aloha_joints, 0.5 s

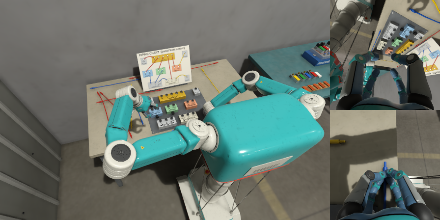R joints 80 4 -112 80 84 -96 -42, 341 -127 15, 4 -69 -72, -73 47 -49, 1, tips 0 -2 120, 6 0 123, 0 12 120, -12 0 120. L joints 87 126 -87 127 133 -64 -99, 298 406 333, 23 -48 -85, 38 85 -38, 40, tips 0 27 123, 26 0 123, 0 -26 123, -26 0 123. Torso joints 554. Base. Camera -289 493 1075, 59 -17 -79, -26 -97 1
[1.524, 2.206, -1.521, 2.220, 2.320, -1.112, -1.736, 0.32, 0.000, 0.027, 0.123, 0.026, 0.000, 0.123, 0.000, -0.026, 0.123, -0.026, 0.000, 0.123, 1.400, 0.078, -1.953, 1.397, 1.465, -1.675, -0.729, 0.01, 0.000, -0.002, 0.120, 0.006, 0.000, 0.123, 0.000, 0.012, 0.120, -0.012, 0.000, 0.120, 0.554, 0.000, 0.000, 0.000]

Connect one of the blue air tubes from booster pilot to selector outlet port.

[1.519, 2.099, -1.482, 2.234, 2.277, -1.054, -1.611, 0.32, 0.000, 0.027, 0.123, 0.027, 0.000, 0.123, 0.000, -0.027, 0.123, -0.027, 0.000, 0.123, 1.471, 0.173, -1.880, 1.546, 1.502, -1.691, -0.686, 0.00, 0.000, 0.017, 0.104, -0.027, 0.000, 0.091, 0.000, -0.016, 0.098, 0.017, 0.000, 0.098, 0.554, 0.000, 0.000, 0.001]
